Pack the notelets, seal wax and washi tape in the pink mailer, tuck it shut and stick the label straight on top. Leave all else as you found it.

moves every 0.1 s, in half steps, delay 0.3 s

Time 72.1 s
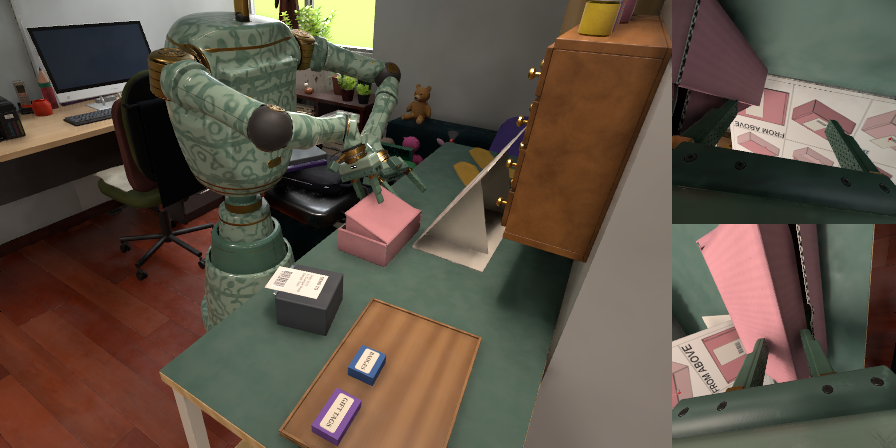C531 R526634501538589475426546549041e465567458 L556638523558545432575503566109e543572617

R476516511502500502512
R478518513
R482524511
R488528506
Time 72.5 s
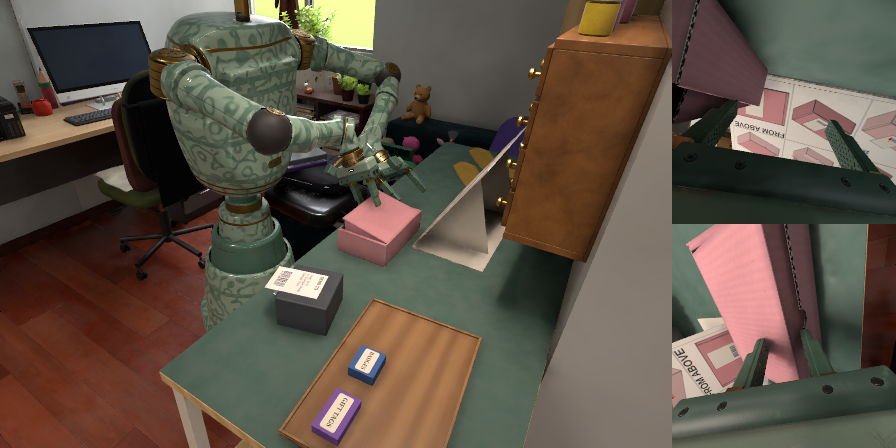C531 R524637502538589475426546549041e465569458 L556638522558545432575503566109e543572617

R494528504
R496524502
R498518502
hold
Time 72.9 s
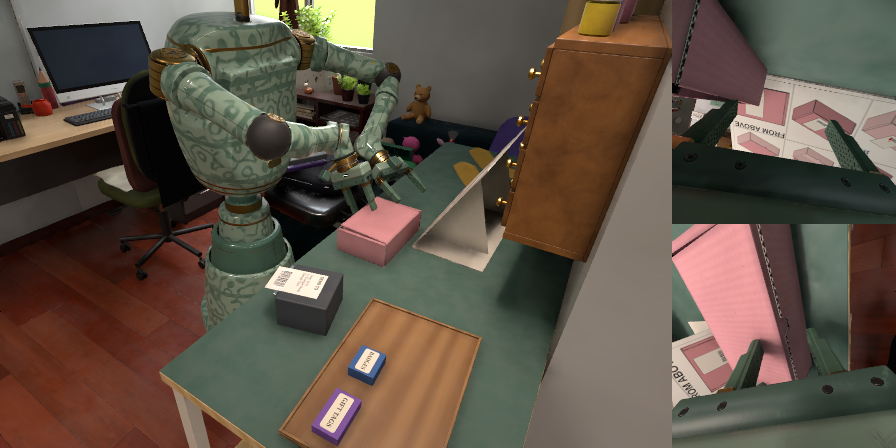C531 R521642504538589475426545549054e464572458 L556638522558545432575503566109e543572617

R500510500
hold
hold
R500488500 L500496504
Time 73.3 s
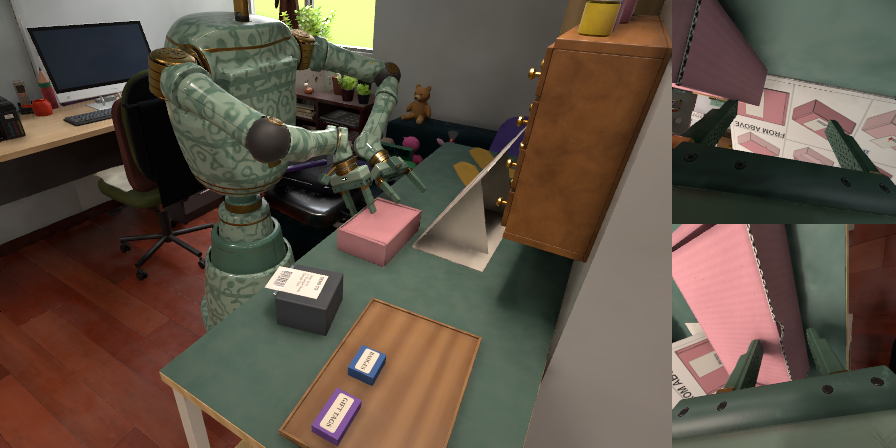C531 R520644504539589474426546549055e464574459 L556638522558545432575503566109e543572617

R498464498502500502509 L502480506508502498460
R489438486500498498500 L504464504508504498460
R475432471498496496500 L498462504508506500460e508460508
R460450447496496494500 L496468502510510502460
R447476428496494492500 L496476498512514504460
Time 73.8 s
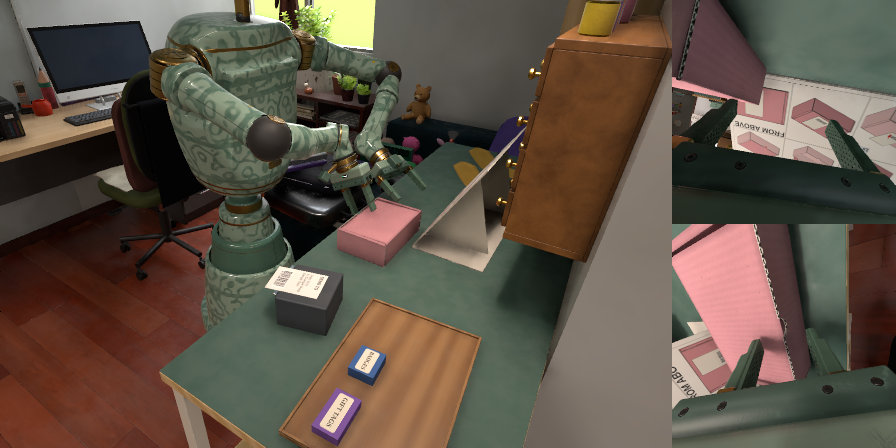C531 R520641504538589475426546549063e464571458 L556636523557547432576501565105e544570618

R441486420496492488500 L494484498514520505464
R439488420494492488500 L492488498516522507500e500466512
R441490422494494488500 L492490498518522505500e500472510
R441488422494494488500 L492490498518522505500e502468504
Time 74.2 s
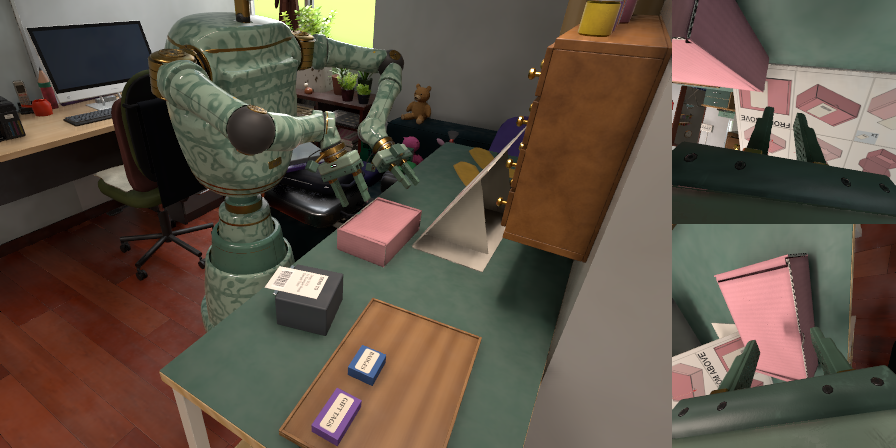C531 R512630493543586475426550545064e455564446 L556629524552552432581498559025e545561620

R441490422494492490500 L492492498516522507500e502464498
R441492420494492488500 L492490498516522507500e502458494
R439494422494492488500 L490490500518522505500e501456486
R439496422496492488500 L490490498518522505500e501452480
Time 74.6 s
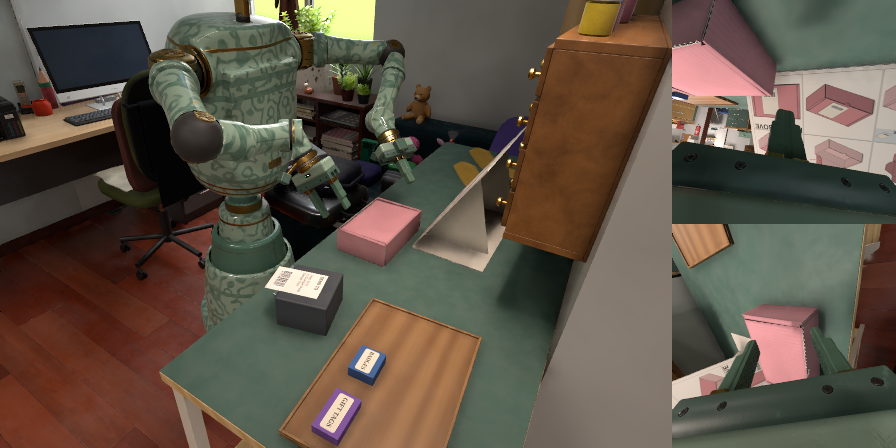C531 R499627476553581474429559539064e432563432 L554627523538563432590494544000e545554622

R441500420496494488500 L490490498518522507500e499444470
R441502424494494488500 L490492498516522507500e499438462
R441502422494492488500e371484525 L490492500516524507500e496430452
R443502422496492488500 L492492502518522505500e486422442
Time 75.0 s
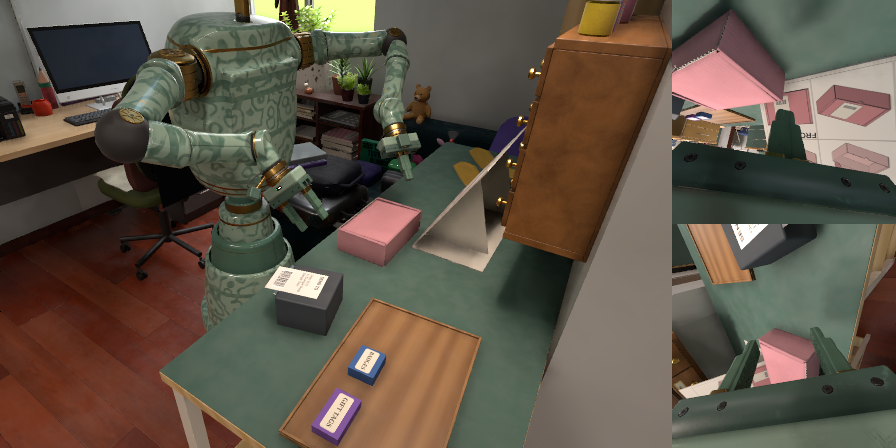C531 R486626458562574474432567532064e402560426 L552625523523573436596494528000e546545619

R443500426496494488500 L492486500518522503500e486438448
R445504434496494490500 L492492502518520505500e491468468
R458500444496494490500 L494490500514520505500e500498496
R469500461498496494500 L490494502512518506500e509528516
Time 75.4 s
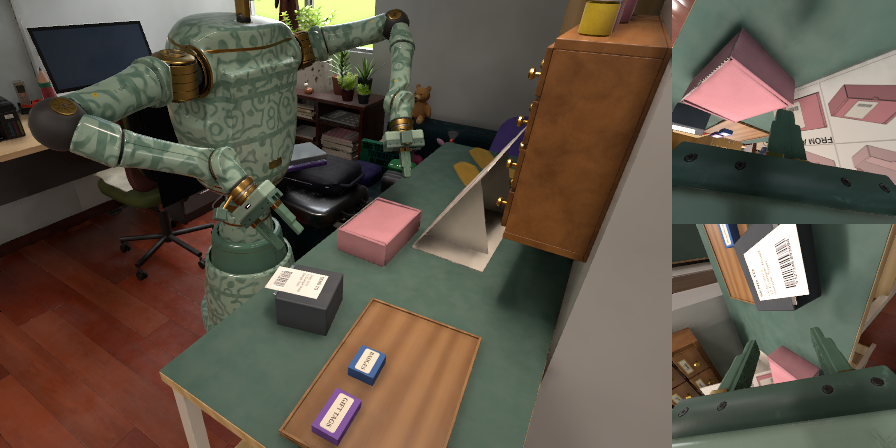C531 R473626440569568475437574525064e374557431 L551622523509581442599496510000e544530609

R483500479498498498500 L492494502508512506500
R494500492
hold
hold
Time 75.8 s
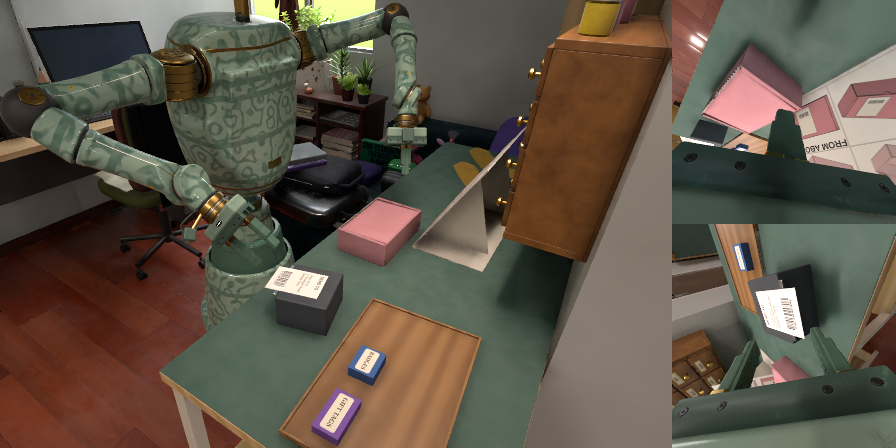C531 R463627428574562476441578520064e360554438 L549621523499587452600499496000e544529607

hold
hold
hold
R502498502
hold
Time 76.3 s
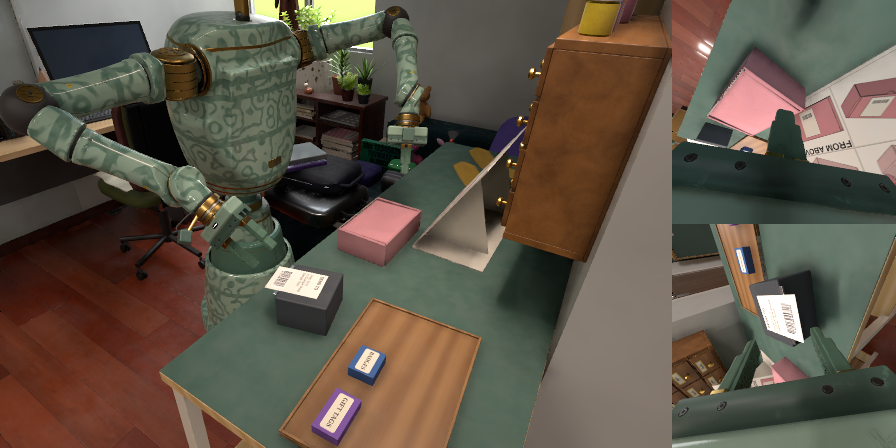C531 R462627427575562476441578519064e360554439 L549620523497588453600500494000e544530608

hold
hold
R512514492500500498500
R523526483
R529528483
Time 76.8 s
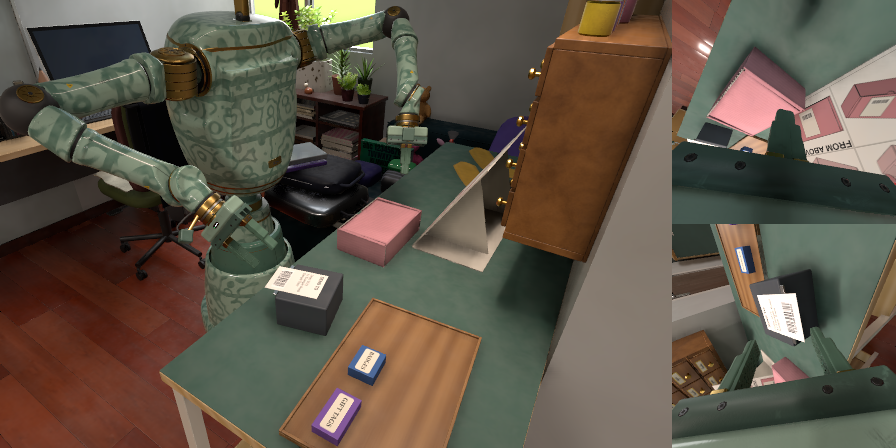C531 R462627427575562476441578519064e360554438 L549620523497588453600500494000e544530608

R528524487
R526522491
R522518493
R514510495
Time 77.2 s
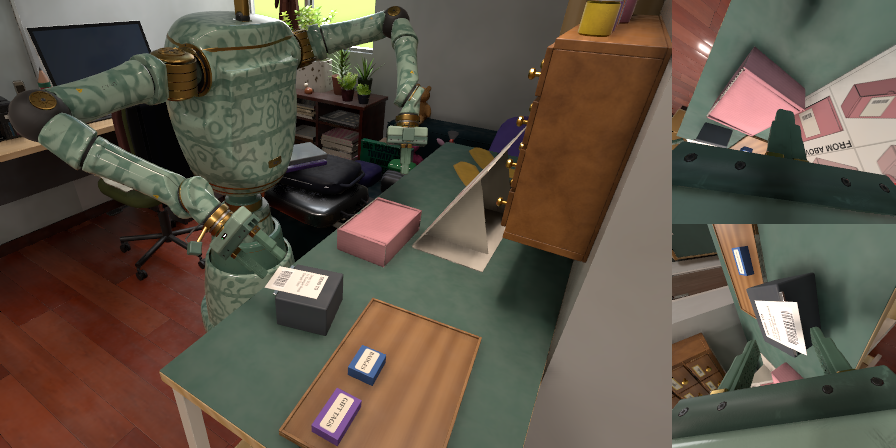C531 R468632424575561476442579519064e367555435 L549620523497588453600500494000e544530608

R504502500500500500460
R496496502500500500460
R492494502500500500460
R498490498498500498467
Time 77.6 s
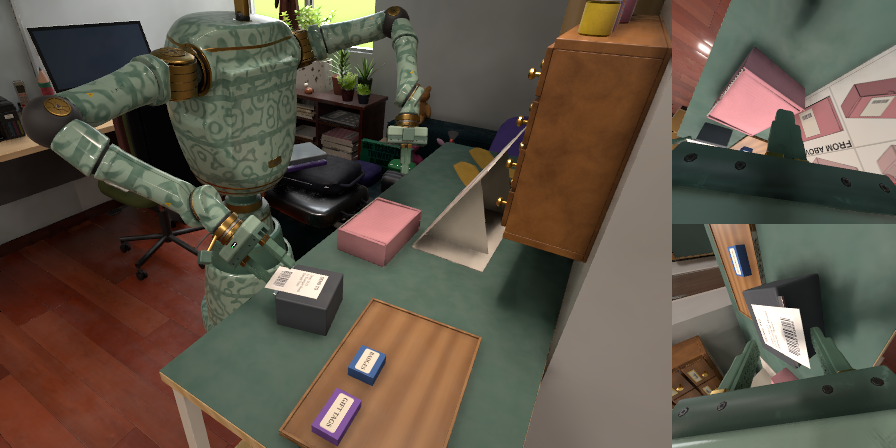C531 R472635423575561476442579519064e373557432 L549620523497588453600500494000e544530608

R498498498500500500500
R498498500
hold
hold
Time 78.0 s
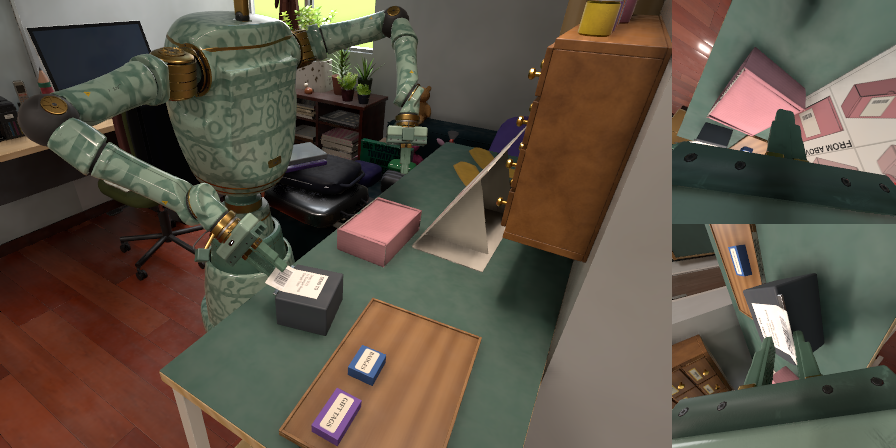C531 R470634423575561476442579519024e372557432 L549620523497588453600500494000e544530608

hold
hold
hold
hold
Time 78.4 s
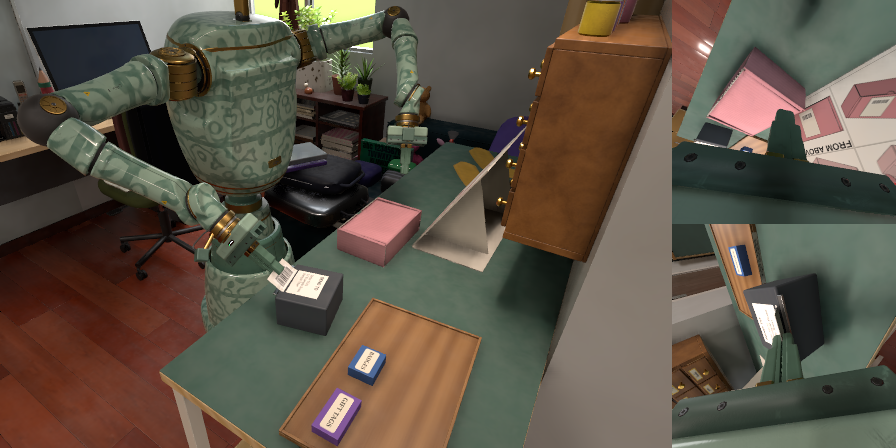C531 R470634423575561476442579519000e371556432 L549620523497588453600500494000e544530608

hold
hold
R498500500
hold
hold
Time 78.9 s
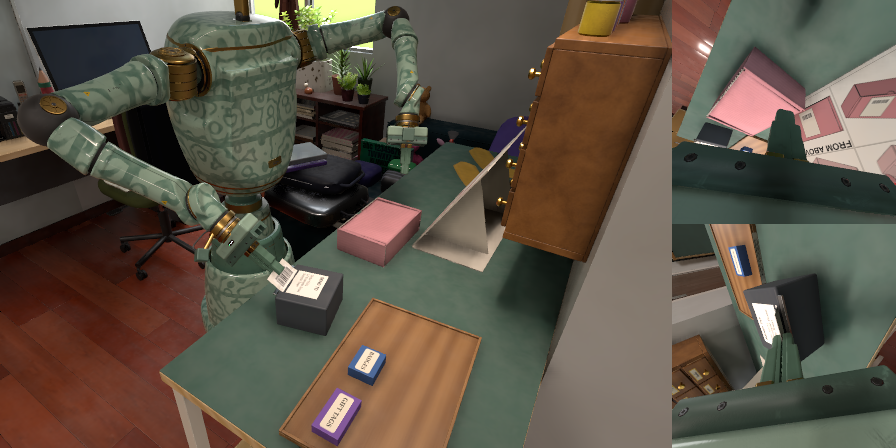C531 R470634423575561476442579519000e371556432 L549620523497588453600500494000e544530608

R502482500
R504464498
R506452498
R506452500
R500450500
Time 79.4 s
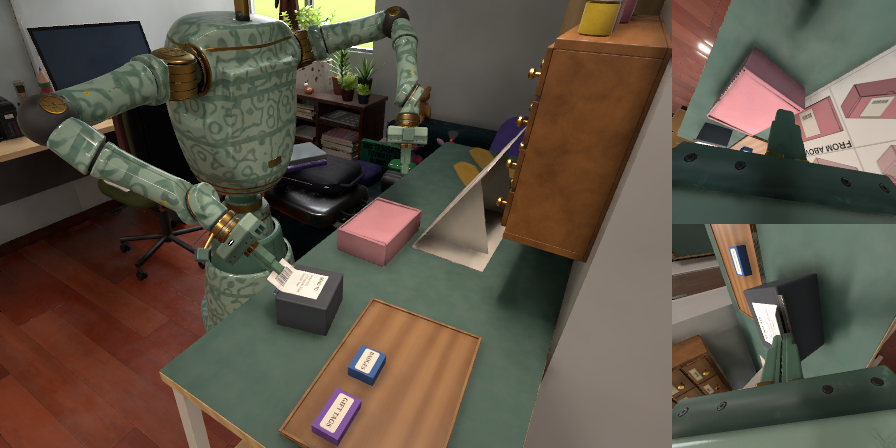C531 R470633423575562476442579519000e371556433 L549620523497588453600500494000e544530608

R494444504500502500500
R497444516500506500500
R507450530500508500500
R532470549500508500500
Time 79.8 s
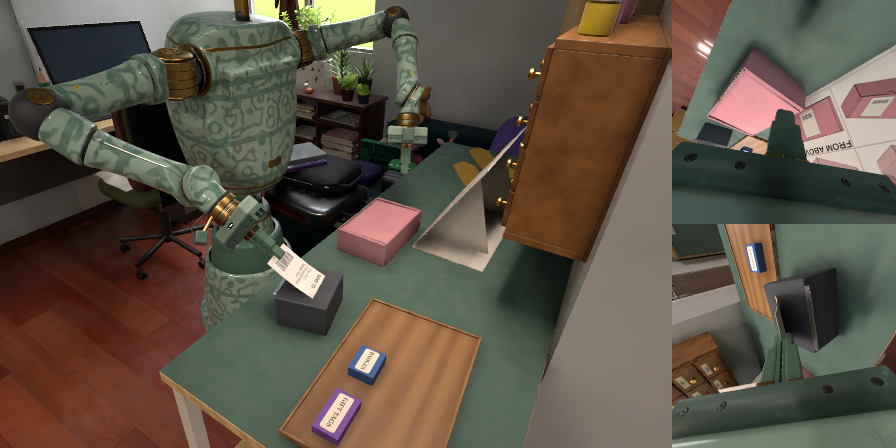C531 R471623423575562476442579519000e366554435 L549620523497588453600500494000e544530608

R557492566500508500500
R567504574500508500500
R567504574500508500500
R565502576500508500500e633508469
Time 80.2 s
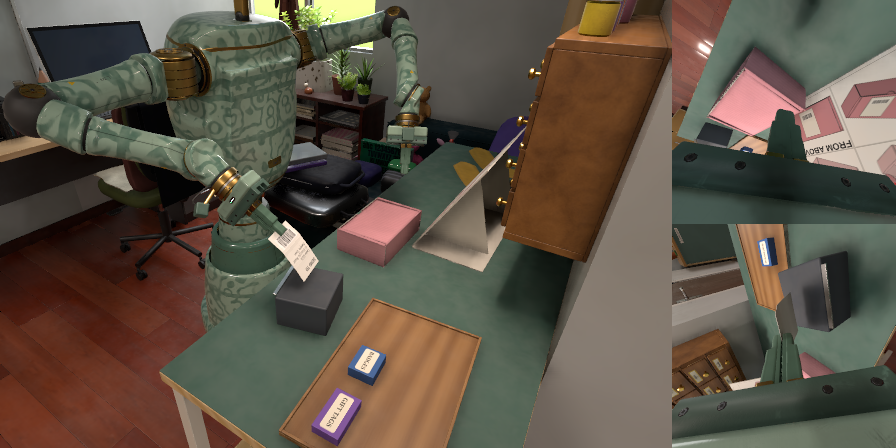C531 R473613430574562472443579522000e366554435 L549620523497588453600500494000e544530608

R565502574500508500500
R567502574498508500500
R565502572498510500500 L500500498
R565502574500510500500e635520523 L495500482e501508486
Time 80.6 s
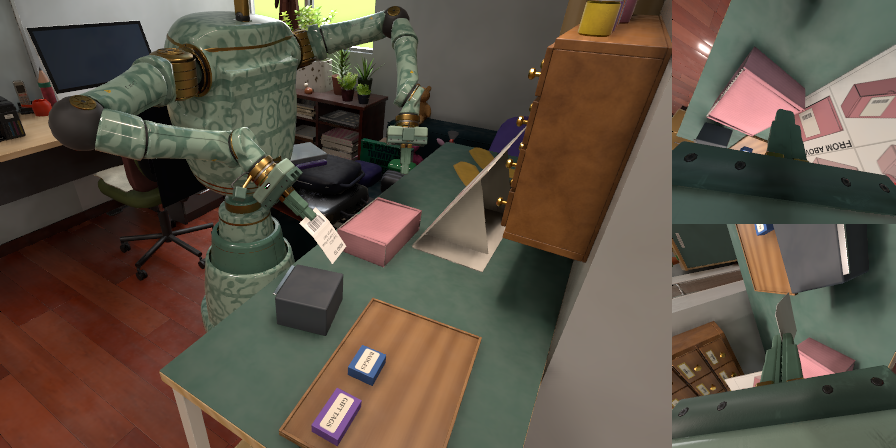C531 R488614446572562468444579526000e392556426 L549620523497588453600500494000e544530608

R565502576500508500500e627518535 L495502462e505518472
R565502574500508500500e618520546 L494504438500502498500e508534458
R565504574500508500500e608522554 L489506422e506546448
R565504572500508500500e596522560 L489506418e502536434
